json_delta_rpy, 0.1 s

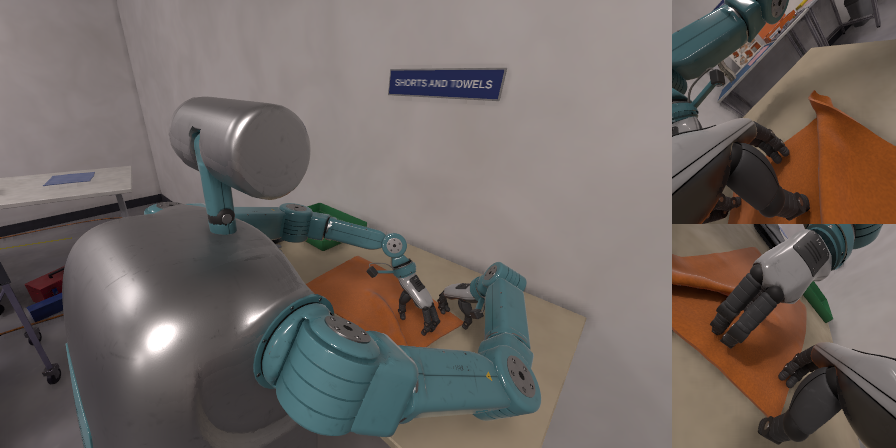R 636 -181 840, 15 -4 -99, 25 97 0, 56, tips 15 11 124, 22 82 126, 4 82 126. L 531 -114 843, 0 0 -100, 3 100 0, 56, tips 15 -11 125, 22 -82 125, 4 -82 125. Base. Camera -83 -407 1438, 65 63 -42, 71 -71 2

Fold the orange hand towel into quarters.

{"right": {"position": {"x": 0.5, "y": 0.0, "z": -0.4}}}
